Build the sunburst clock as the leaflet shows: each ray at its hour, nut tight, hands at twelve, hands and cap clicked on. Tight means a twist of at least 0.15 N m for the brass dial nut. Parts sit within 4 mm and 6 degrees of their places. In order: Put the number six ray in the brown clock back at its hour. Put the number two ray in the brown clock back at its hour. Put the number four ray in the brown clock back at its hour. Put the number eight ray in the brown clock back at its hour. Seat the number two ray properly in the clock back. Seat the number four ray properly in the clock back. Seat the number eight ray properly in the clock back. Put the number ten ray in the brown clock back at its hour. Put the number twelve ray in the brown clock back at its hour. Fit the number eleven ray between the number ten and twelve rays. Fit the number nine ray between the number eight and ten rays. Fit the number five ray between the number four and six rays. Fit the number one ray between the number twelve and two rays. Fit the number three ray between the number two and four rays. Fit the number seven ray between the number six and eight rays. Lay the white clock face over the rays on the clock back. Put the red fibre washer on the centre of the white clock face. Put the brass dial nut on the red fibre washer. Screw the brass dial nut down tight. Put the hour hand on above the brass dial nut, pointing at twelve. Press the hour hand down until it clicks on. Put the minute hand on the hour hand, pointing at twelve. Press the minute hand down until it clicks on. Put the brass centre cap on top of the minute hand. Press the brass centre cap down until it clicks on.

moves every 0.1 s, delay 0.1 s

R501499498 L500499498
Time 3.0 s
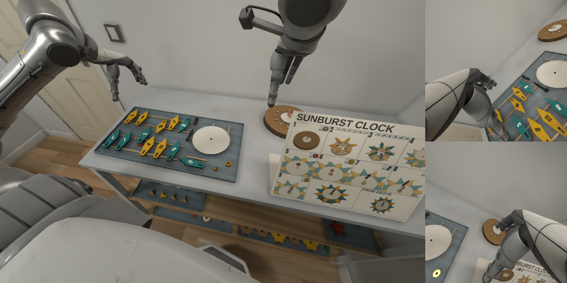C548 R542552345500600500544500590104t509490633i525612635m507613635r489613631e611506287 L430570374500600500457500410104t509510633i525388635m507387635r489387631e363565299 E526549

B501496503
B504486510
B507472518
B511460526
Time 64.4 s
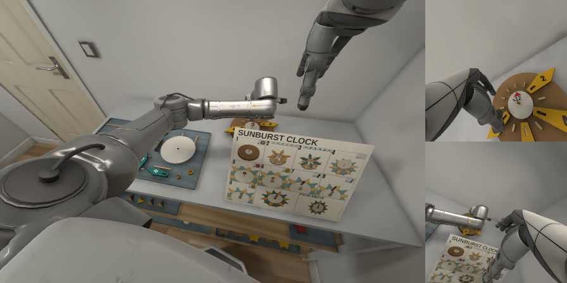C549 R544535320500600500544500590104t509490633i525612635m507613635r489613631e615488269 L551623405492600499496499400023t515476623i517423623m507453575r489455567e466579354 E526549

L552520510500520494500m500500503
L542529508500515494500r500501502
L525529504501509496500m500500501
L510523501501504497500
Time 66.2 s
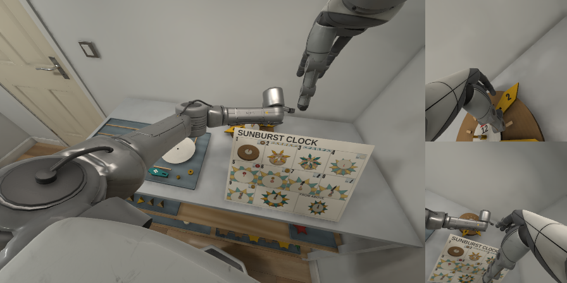C549 R544535320500600500543500590104t509490633i525612635m507613635r489613631e615488269 L573638409500600500469500405020t516475623i517424623m507453580r489457571e483582348 E526549

Lt501495499i500505500
Lt501495500i500505500
Li500505500
Lt501496500i501505500
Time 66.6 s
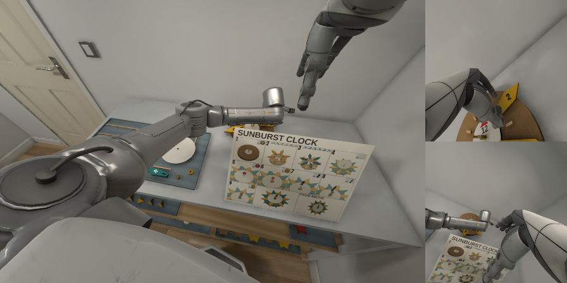C549 R544535320500600500543500590104t509490633i525612635m507613635r489613631e615488269 L573638409500600500469500405010t517468622i518430624m507453580r489457571e483582348 E526549

Lt501495500i501505500
Li501505500
Lt501496500i500505500
Lt501496500i500505500
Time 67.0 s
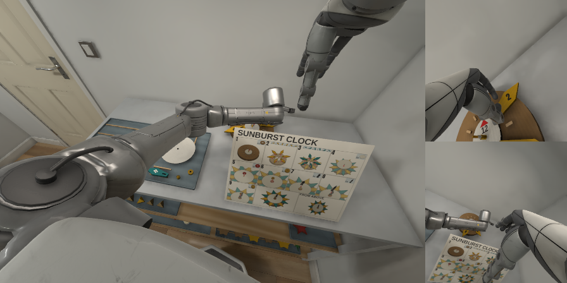C549 R544535320500600500543500590104t509490633i525612635m507613635r489613631e615488269 L573638409500600500469500405002t517463622i519436624m507453580r489457571e483582348 E526549

Lt500496500i500505500
Lt501496500i501505500
Lt501496501i501505500
L499501498t501496501
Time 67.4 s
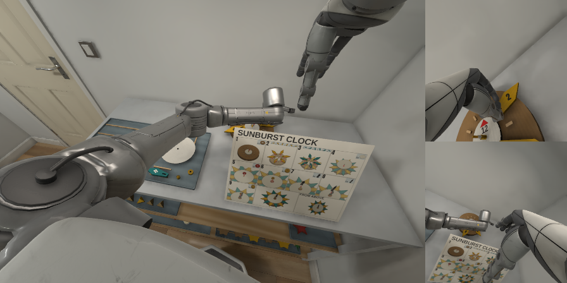C549 R544535320500600500543500590104t509490633i525612635m507613635r489613631e615488269 L573638409500600500469500405000t518458622i520442624m507453580r489457571e483582348 E526549

L499506498t500497499i500503498
L499510498t501487494i502513492m500500498r500500498
L499511498t501491496i502509495m500500496r500500497
L499509499t500497499i499504499r500500497
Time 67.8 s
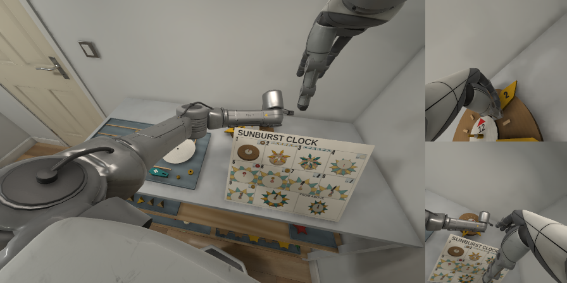C549 R544535320500600500543500590104t509490633i525612635m507613635r489613631e615488269 L573641409500600500469500405000t519455622i522445623m507453579r489457570e483583347 E526549

L499505499t500498499i498502499m500500497r500500497
L499503499t500498499m500500497r500500497
Lt503487494i503512492r500499498
L500502500t505476488i505522485m500499498r500499498
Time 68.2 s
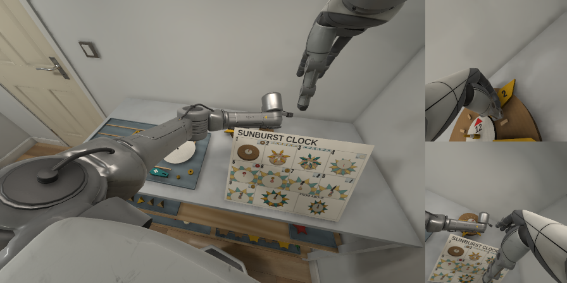C548 R544535320500600500543500590104t509490633i525612635m507613635r489613631e615488270 L573643409500600500469500405000t519456622i520445623m507453574r490457566e484585347 E526549

Lt507470483i507527479m500500497r500499498
L500501500t504470484m500500497r500499497
L500501500t503471484m500500497
Lt503471484i506526480m500499497r500499498
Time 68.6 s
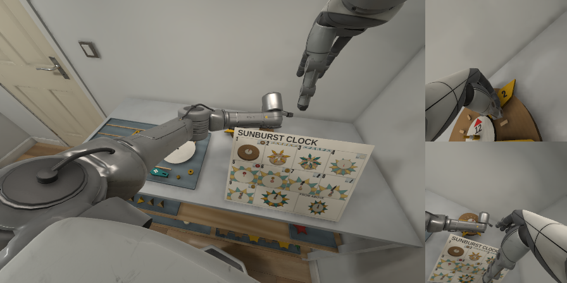C548 R544535320500600500543500590104t509490633i525612635m507613635r489613631e615488270 L574643409500600500469500405000t519455621i520446622m507453571r489455563e485585346 E526549

L499501499t503471484r499499498
L498501498t503471484
L499502497t503471484r500499499
Lt503471484
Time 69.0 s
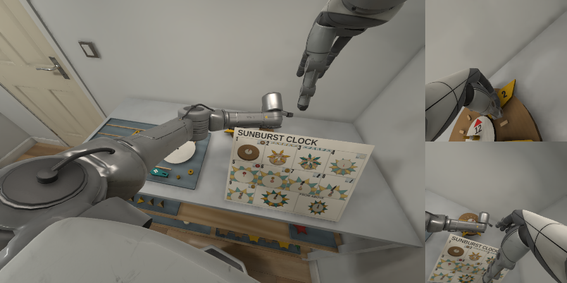C548 R544535320500600500543500590104t509490633i525612635m507613635r489613631e615488270 L574643409500600500469500405000t519454621i520445622m507452568r489454560e485585346 E526549

L500502498t503471484
Lt503471484
L500502499t503471484
Lt503471484
L499502499t503471484
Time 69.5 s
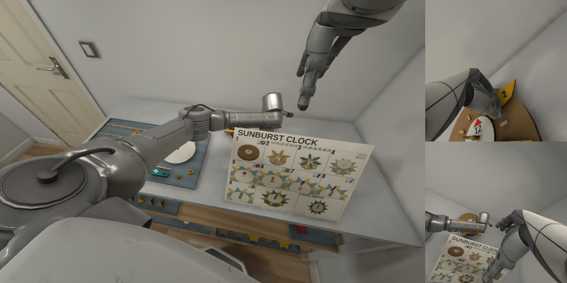C548 R544535320500600500543500590104t509490633i525612635m507613635r489613631e615488270 L574643409500600500469500405000t519454621i520446622m507452568r489453560e485585346 E526549

L498503498t503471484
L498504498t503471484e500499500
L498502498t503471484
L498497498500501500500t503471484
L498490499t503471484
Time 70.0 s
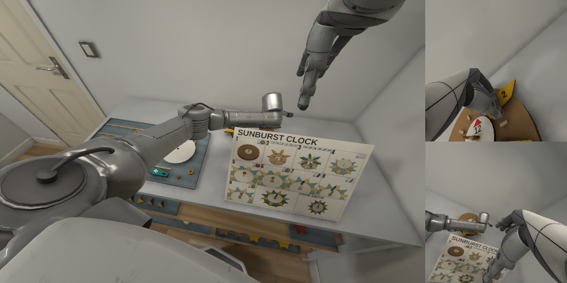C548 R544535320500600500543500590104t509490633i525612635m507613635r489613631e615488270 L574643409500600500469500405000t519454621i520445622m507452568r489453560e484584347 E526549

L499481499t503471484i506527479
L499481498t503471484m500499499
L499490498t503472484
Lt503472484
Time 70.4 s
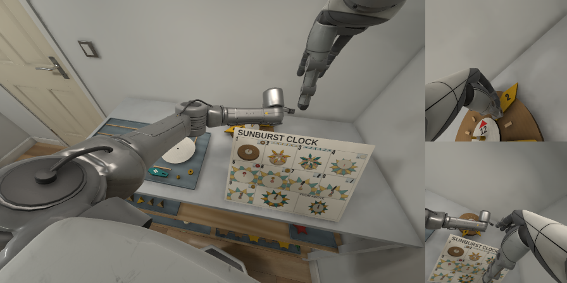C549 R544535320500600500543500590104t509490633i525612635m507613635r489613631e615488269 L573638409500600500468500405000t519454621i520445623m507452568r489453560e482582348 E526549

Lt503472484
Lt503472484
L499493499t506474485i506525481m500500499r500499499
L498484498t504480489i504520486m500499497r500499498
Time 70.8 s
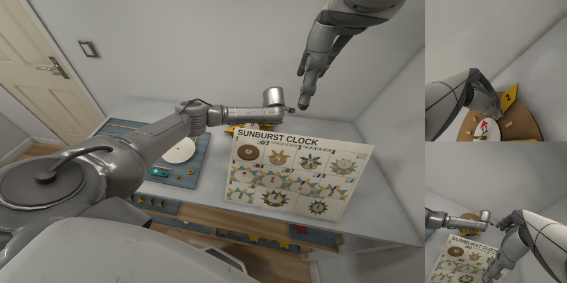C549 R544535320500600500543500590104t509490633i525612635m507613635r489613631e615488269 L573637409500600500468500405000t519454621i520445623m507451567r489453560e483581348 E526549

L490474495t503486493i504514490r500499498
L477465490t502492496i503509494m500499497r499499498
L462465485t500498499i501503498m500499498r499499498e457491514
L450473481t500502500i499499500m500500501r500500499e447494512
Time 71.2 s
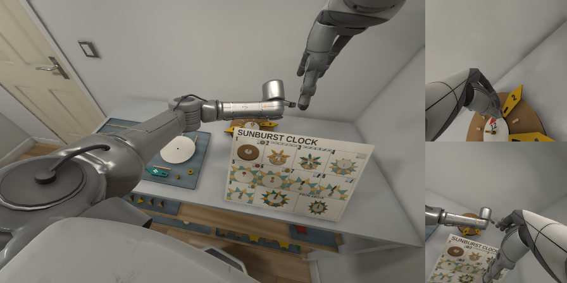C549 R544535320500600500543500590104t509490633i525612635m507613635r489613631e614488269 L569627407500600501468501405000t519455621i522445623m507450564r489452558e475579352 E526549

L444478479i495498500m500502505r500501503e444497508
L443479478m500502506r500502505e445497504
L444478478m500502506r500502505e446493501
L446477478t502489495i502511493m500501505r500501504e448489499
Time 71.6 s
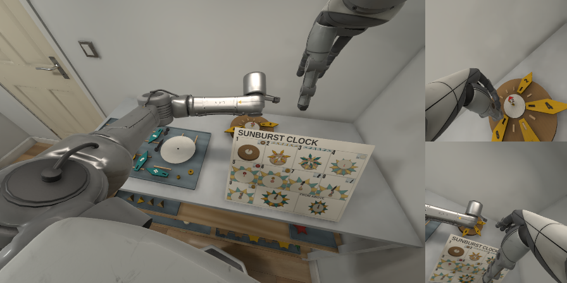C549 R544535320500600500543500590104t509490633i525612635m507613635r489613631e615488269 L547616398501600502468502405000t518457621i521443623m507452568r489454561e450577355 E526549

L446476479t505478489i505520485m500500502r500500502e449488496
L445476479t505476487i503522483m500499498r500499498e448486493
L447479479t503484491i500515489m500500497e450485490
L449485479t502489495i503511493m500500497r500499497e452484487
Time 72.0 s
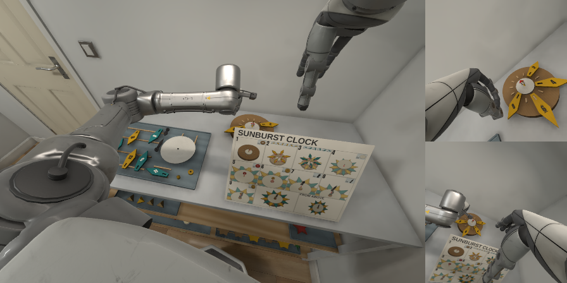C549 R544535320500600500543500590104t509490633i525612635m507613635r489613631e615488269 L523606390501600502468502405000t519455620i521445621m507452571r489455564e426572353 E526549

L459494483t501495498i503505497m500500497r500499497
L476506489t498509502i500492503m499501511r501503510
L490510495t498508502
L498506498
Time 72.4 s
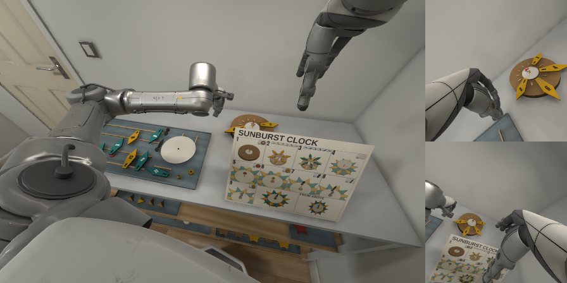C548 R544535320500600500543500590104t509490633i525612635m507613635r489613631e616488270 L506604383501600501468501405000t519457620i522444622m507453571r489455562e410569348 E526549

Lt499503501i499498501
L500499498
hold
Lt501498499i500501498
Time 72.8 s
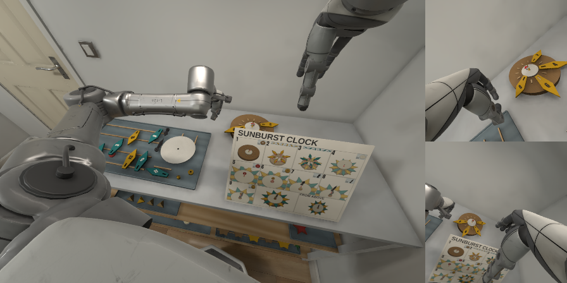C549 R544536320500600500544500590104t509490633i525612635m507613635r489613631e615488269 L505606383500600500468500405003t517464622i520438624m506453580r490457571e409569347 E526549

Lt503486494i502512491m500500497r500499497
L502499499t505475488i504521483r500500497
Lt505476488i504520485m501500496r500500497
L501498498t503484493i503514491m501500497r500500497
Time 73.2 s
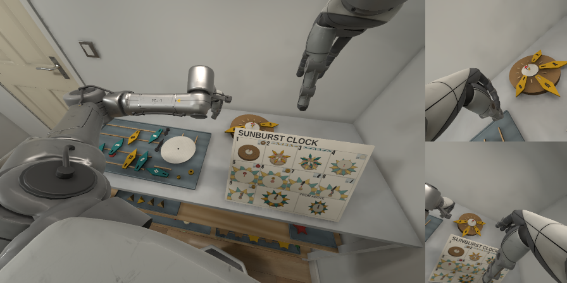C548 R544535320500600500543500590104t509490633i525612635m507613635r489613631e615488270 L505606383500600500468500405000t519455618i521445618m506453578r490456569e409569347 E526549

Lt502490496i502509494m500500497r500500497
Lt501495499i502504498m500500497r500500497
Lt500501501i501499501m500500497r500500497
Lt499507502i500494503m500500497r500499497 B500500499
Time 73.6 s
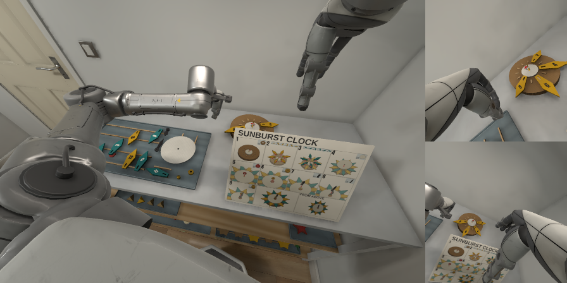C548 R544535320500600500543500590104t509490633i525612635m507613635r489613631e615488270 L505606382500600500468500405000t519455618i521444618m507453574r490456565e409569347 E526549

Lt498510503i498491504m500500497r500499497 B500500494
Lt499505501i498496502m500499497 B500500483
Lt502489496i501512494m500499500r499499500 B500500468
Lt505476489i505524485 B500500455
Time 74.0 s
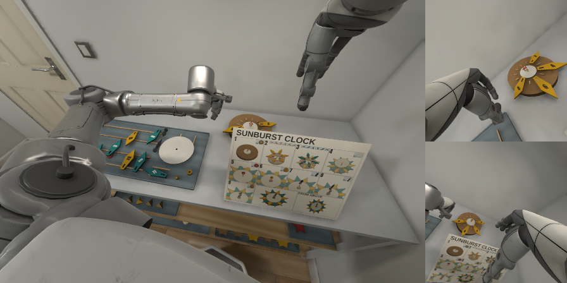C549 R544535320500600500543500590104t509490633i525612635m507613635r489613631e616488269 L505606382500600500468500405003t517463621i520437622m507453570r490455562e410569347 E526549

Lt505476489i505522485m500499500r500499500 B500501444
Lt503484493i503514491m500500497r500499498 B499501436
Lt502491496i502509495m500500497r500499497 B499500430
Lt501496499i502504498m500499497 B500500428
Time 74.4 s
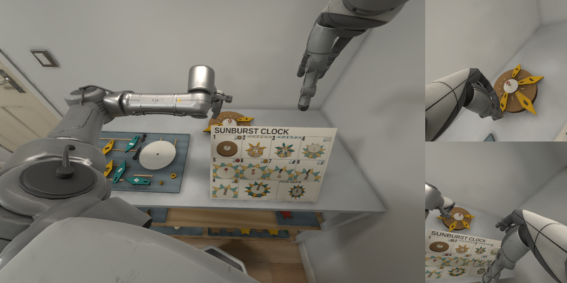C549 R544536320500600500544500590104t509490633i525612635m507613635r489613631e615488269 L505606382500600500468500405000t519455618i520445619m507452569r489454561e409569347 E526549

Lt500502501i501499501m500499497r500499498 B500501429
Lt498508502i499493503m500499497r500499498 B500501433
Lt498509502i498492503m499500500r500499500 B500500440
Lt499504501i499497501m500501504r500501503 B500500450
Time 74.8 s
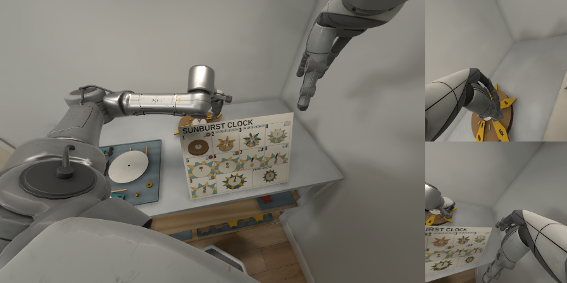C549 R544536320500600500543500590104t509490633i525612635m507613635r489613631e615488270 L505606382500600500468500405000t518459620i521443620m507451565r489453558e409569347 E526549

Lt502488496i502512494m500501506r500502505 B500500462
Lt505475489i505523485 B500500475
Lt505475488i504522485m500500501r500500501
Lt504482492i503516490m500499497r500499498
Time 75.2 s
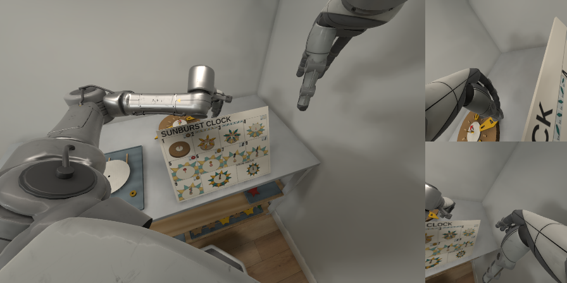C548 R544535320500600500543500590104t509490633i525612635m507613635r489613631e615488270 L505606383500600500468500405000t519456619i521445618m507452570r489455563e409569347 E526549

Lt502489496i503511494r500499497
Lt501494498i502506497m500499497
Lt500499500i501501500m500499497r500499498
Lt499505501i500495502r500499498
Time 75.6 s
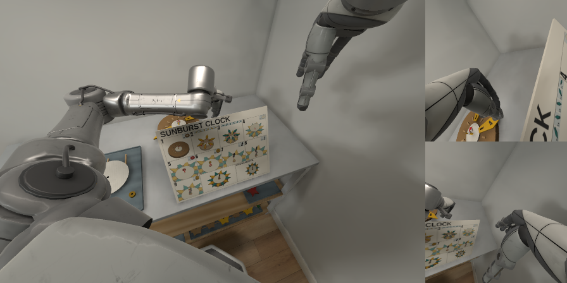C549 R544535320500600500543500590104t509490633i525612635m507613635r489613631e616488269 L505606382500600500468500405000t519456619i521445619m507451567r489454560e409569347 E526549

Lt499508502i498492503m500500499
Lm500501503r500501502
Lt501493497i501507496m500502506r500502504
Lt504479491i504520487
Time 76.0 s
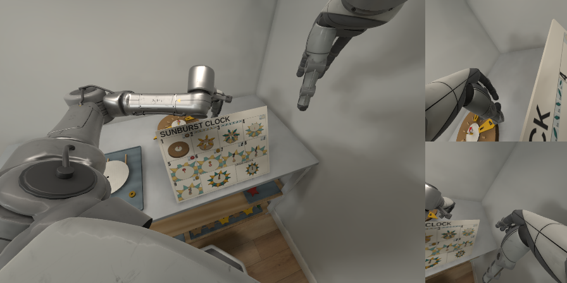C548 R544535320500600500543500590104t509490633i525612635m507613635r489613631e615488270 L505606383500600500468500405003t518463621i520438622m507451566r489453559e409569347 E526549

Lt506474488i505524484m500501501r500500501
Lt504482492i504515490m500499497r500499498
Lt502489496i503511494m500500497
L499499500500499500500t501492497i502507496
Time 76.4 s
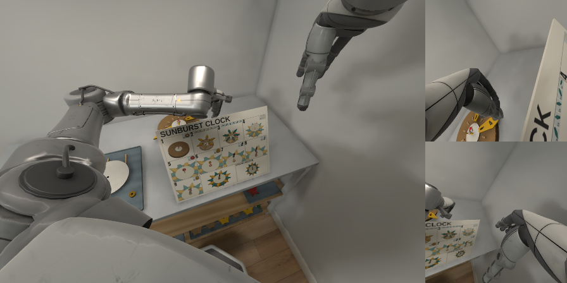C549 R544535320500600500543500590104t509490633i525612635m507613635r489613631e615488270 L505606383500600500468500405000t519456618i520445619m507452569r489454561e409569347 E526549

L494499505500495500500t500501500i501498500m500501503r500501503
L487499513500490500500t497515503i498483504m500501508r500501506
L478499522500483500500t496523504i497475505m500500509r501504508
L471500529500477500500t497519503i497480504m500500507r500502508
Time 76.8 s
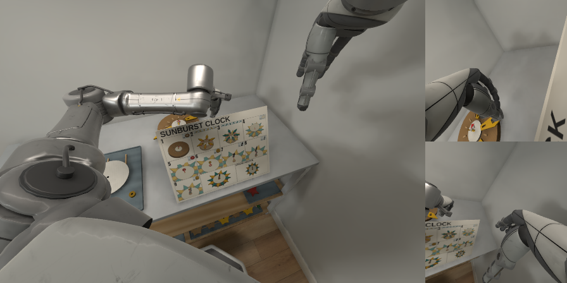C548 R544535320500600500543500590104t509490633i525612635m507613635r489613631e615488270 L502606386500600500475500403000t518460620i521440620m507453571r489455563e408569347 E526549

L468500532501474500500t499509501i498491501m500500505
L469501531501473501500t500501500i498499500
L469505530500472501500i499501500e506501503
L470510531500472501500t500499500
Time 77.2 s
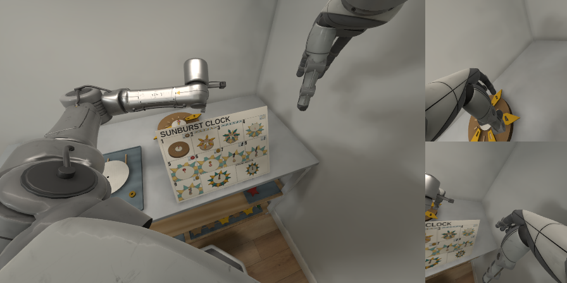C549 R544535320500600500543500590104t509490633i525612635m507613635r489613631e616488269 L489606399501600500512500401025t515477622i518421624m507453580r489457571e408569346 E526549

L469519532501473501500t500499500i500502500
L470529530501475501500t500499500
L473538526501478501500t500499500
L478544521501482501500t500499500e512519499
